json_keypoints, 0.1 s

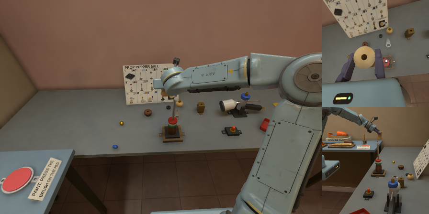R 613 109 364, 82 -2 -57, -1 -100 1, 45. Camera 24 181 739, 75 -3 -66, -5 -100 0
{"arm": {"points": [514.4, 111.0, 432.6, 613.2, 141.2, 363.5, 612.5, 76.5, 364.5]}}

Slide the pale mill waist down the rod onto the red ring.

{"arm": {"points": [511.8, 99.1, 432.6, 610.6, 124.3, 363.6, 610.0, 69.5, 364.4]}}
